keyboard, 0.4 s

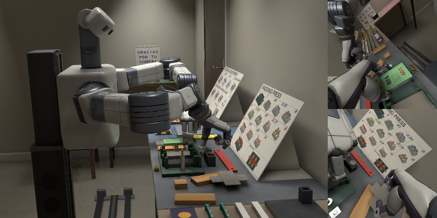R 161 421 1285, -1 100 1, 92 0 40, 34, tips 15 13 109, 15 81 111, 6 43 74, -10 40 66, -21 39 59. L 68 420 1426, -3 100 0, -8 0 100, 45, tips 15 -16 124, 23 -76 125, 6 -76 125, -10 -42 56, -22 -42 51. Base. Camera 1328, -1 21 98, 100 3 0

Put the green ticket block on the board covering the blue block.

R> d29 f10 s26 e14 x1 L> d1 f18 s7 x14
